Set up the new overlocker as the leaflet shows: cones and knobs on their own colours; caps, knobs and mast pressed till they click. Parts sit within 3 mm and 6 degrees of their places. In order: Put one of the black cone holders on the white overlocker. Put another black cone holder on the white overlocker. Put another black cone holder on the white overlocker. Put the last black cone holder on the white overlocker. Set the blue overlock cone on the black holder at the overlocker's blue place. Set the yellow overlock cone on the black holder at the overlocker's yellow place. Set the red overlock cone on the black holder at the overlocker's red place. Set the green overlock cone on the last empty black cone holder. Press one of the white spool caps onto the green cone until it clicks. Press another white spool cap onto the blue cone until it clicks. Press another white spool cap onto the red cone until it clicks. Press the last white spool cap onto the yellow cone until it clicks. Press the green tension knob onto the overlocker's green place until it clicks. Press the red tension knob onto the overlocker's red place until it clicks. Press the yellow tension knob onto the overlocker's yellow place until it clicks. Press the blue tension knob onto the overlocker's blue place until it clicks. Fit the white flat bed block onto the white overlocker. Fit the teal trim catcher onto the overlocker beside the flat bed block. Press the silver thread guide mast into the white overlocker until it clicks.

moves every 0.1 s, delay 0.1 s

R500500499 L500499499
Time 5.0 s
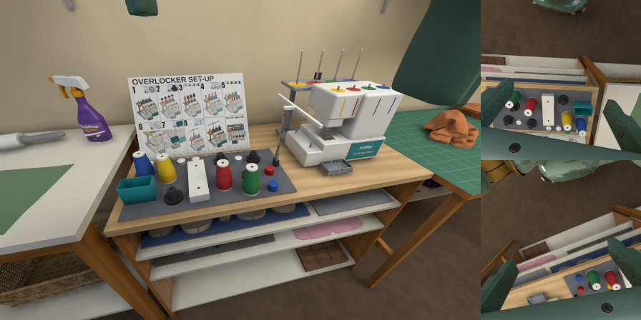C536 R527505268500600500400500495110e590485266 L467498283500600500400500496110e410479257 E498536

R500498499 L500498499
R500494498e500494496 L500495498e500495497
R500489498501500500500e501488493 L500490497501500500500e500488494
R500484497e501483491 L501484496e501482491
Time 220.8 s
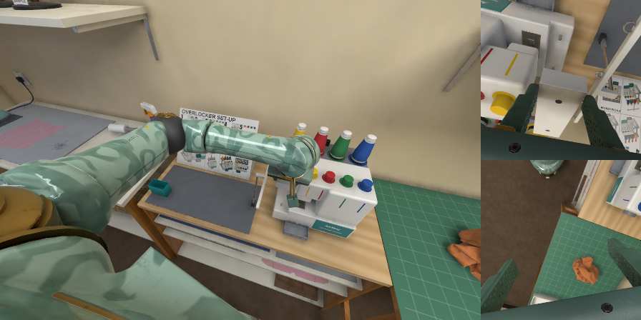C544 R604522257501600500473500596110e613496191 L533615343514589543405500531054e455563336 E530545

L501531500
L501531501
L502531502e503513494
L504531503
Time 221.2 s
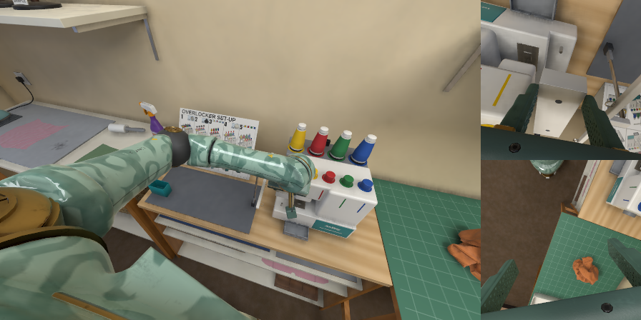C544 R604522257500600500473500596110e613496191 L535629344514589543405500531054e456570333 E530545

L505530504
L504529505
L503525505
L501522505
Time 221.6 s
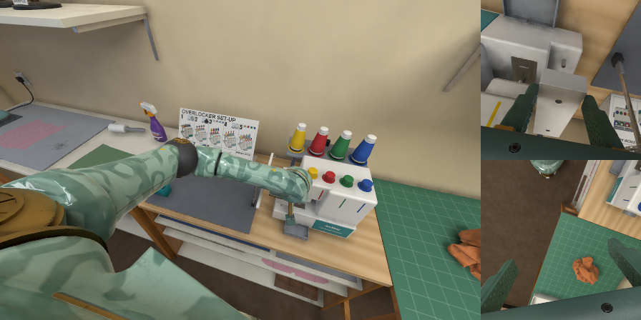C544 R604522257500600500473500596110e613496191 L538642346514589542405500531054e459576330 E530545

L500520504
L500514503
L499506502
L499501500
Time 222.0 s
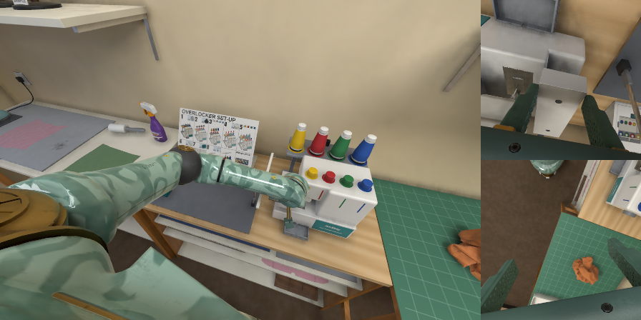C544 R604522257500600500473500596110e613496191 L538649347514589543405500531054e461580327 E530545

hold
L499499500501500500500
hold
hold
L498503501
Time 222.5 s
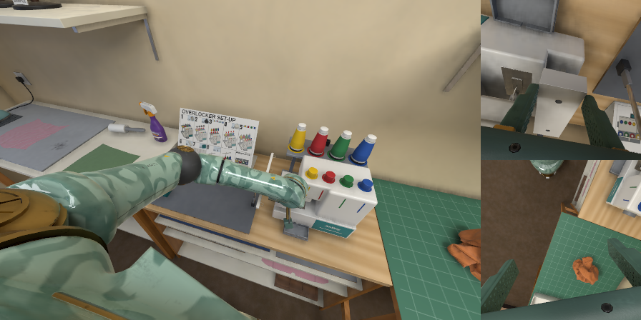C544 R604522257500600500473500596110e613496191 L538649347514589543405500531054e461580327 E530545

L497506502501500499500
L498507501
L499506500
L500504500
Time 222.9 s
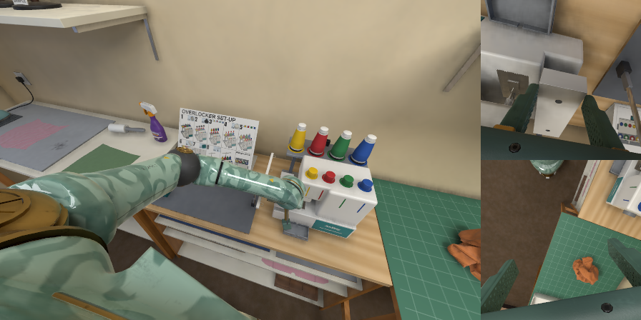C544 R604522257500600500473500596110e613496191 L537652348515589544405501531054e460581326 E530545

L501503500
L501503499
L500504499
L500504499
